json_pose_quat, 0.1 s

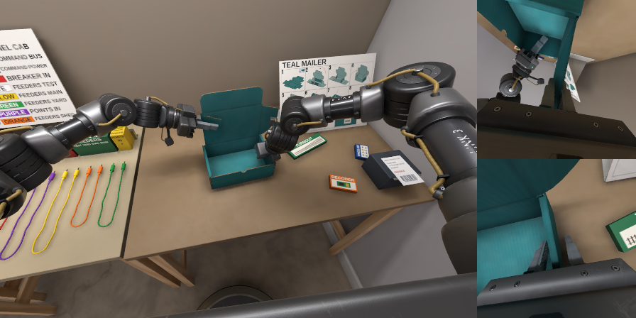R 613 -166 26, 44 8 -90, 17 -99 0, 33. L 646 19 169, 14 -90 -42, 99 15 1, 9. Base. Camera 125 -7 610, 63 -7 -77, -11 -99 0
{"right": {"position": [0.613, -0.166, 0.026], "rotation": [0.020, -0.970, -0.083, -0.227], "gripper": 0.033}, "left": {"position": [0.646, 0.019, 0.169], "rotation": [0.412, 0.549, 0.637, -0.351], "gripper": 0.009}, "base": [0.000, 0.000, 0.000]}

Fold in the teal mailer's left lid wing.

{"right": {"position": [0.614, -0.165, 0.024], "rotation": [0.019, -0.969, -0.082, -0.233]}, "left": {"position": [0.648, 0.017, 0.166], "rotation": [0.411, 0.545, 0.644, -0.346], "gripper": 0.004}}
